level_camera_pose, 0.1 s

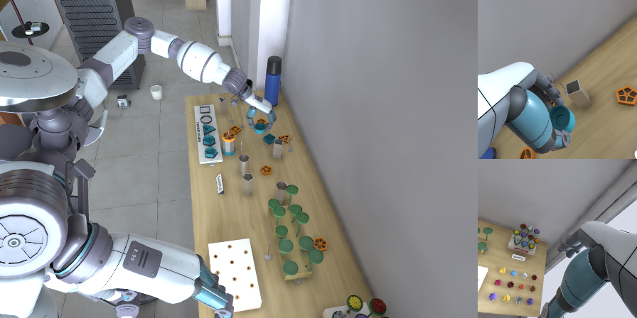R -93 485 177, 0 100 0, 99 0 -12, 119, tips 21 -14 152, 30 130 154, 6 130 155. L 103 943 1115, 1 100 1, -100 1 3, 45, tips 22 -24 153, 34 -90 155, 8 -90 154. Base. Camera 1931, 0 72 69, 100 0 0
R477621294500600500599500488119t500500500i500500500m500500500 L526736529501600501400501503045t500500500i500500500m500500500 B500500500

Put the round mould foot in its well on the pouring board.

L515737537500600500400500503031t501487498i498507499m500507498
